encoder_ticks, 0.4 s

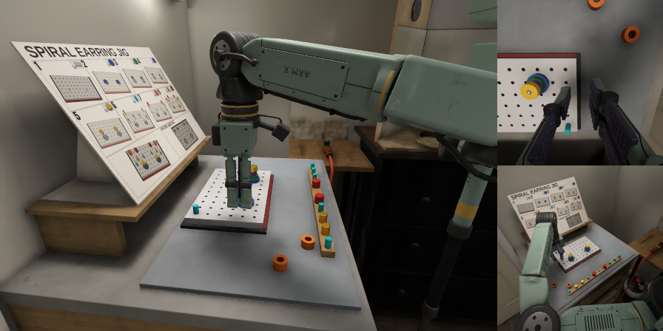R joints -70 104 78 103 74 98 144, 684 136 98, 0 0 -100, 0 100 0, 26. Torso joints 618. Base. Camera 601 588 345, 14 -91 -38, -99 -14 -1
1249,3232,2932,3223,2886,3167,3690,26,618,0,0,2048

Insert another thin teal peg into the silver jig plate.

1083,3211,2876,3396,2852,3176,3674,26,618,0,0,2048
